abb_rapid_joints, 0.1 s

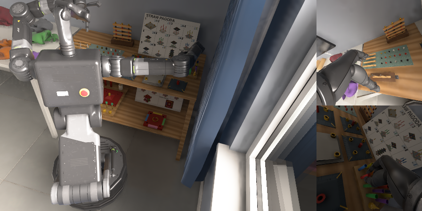R joints 76 106 -78 74 133 -60 -63, 337 -670 832, 0 1 -100, 94 34 0, 1, tips 15 34 125, 16 57 126, 6 43 74, -10 40 66, -21 39 59. L joints 124 8 -81 90 77 -97 80, 500 -61 1050, 0 0 -100, -100 0 0, 96, tips 15 12 123, 21 -106 124, 4 -106 125, -13 -107 122, -28 -104 102. Torso joints 173. Base. Camera -952 -215 1757, 69 -17 -70, -17 -98 8
T_ROB_R: MoveAbsJ [75.9,105.6,-78.3,73.8,132.7,-60.2,-63.4], vmax, fine, tool0;
T_ROB_R: g_MoveTo 1.4;
T_ROB_R: Set_thumb [14.9,33.7,125.0];
T_ROB_R: Set_index [15.9,57.1,126.1];
T_ROB_R: Set_middle [6.1,43.1,74.2];
T_ROB_R: Set_ring [-9.8,40.0,65.8];
T_ROB_R: Set_little [-21.1,38.9,59.5];
T_ROB_L: MoveAbsJ [124.2,8.2,-81.4,90.3,77.2,-96.6,80.4], vmax, fine, tool0;
T_ROB_L: g_MoveTo 96.0;
T_ROB_L: Set_thumb [15.1,12.0,123.1];
T_ROB_L: Set_index [21.1,-105.7,124.2];
T_ROB_L: Set_middle [4.0,-106.2,125.3];
T_ROB_L: Set_ring [-12.5,-106.9,121.6];
T_ROB_L: Set_little [-28.1,-104.4,102.2];
Set_torso [173.5];
Set_base [0.0,0.0,0.0];

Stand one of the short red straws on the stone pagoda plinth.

T_ROB_R: MoveAbsJ [75.9,105.9,-75.9,74.0,131.5,-62.2,-62.0], vmax, fine, tool0;
T_ROB_R: g_MoveTo 0.0;
T_ROB_R: Set_thumb [16.0,42.6,122.0];
T_ROB_R: Set_index [17.1,49.3,123.2];
T_ROB_R: Set_middle [6.1,43.0,71.7];
T_ROB_R: Set_ring [-9.8,40.5,63.4];
T_ROB_R: Set_little [-21.1,38.9,57.5];
Set_base [-0.1,0.0,0.0];
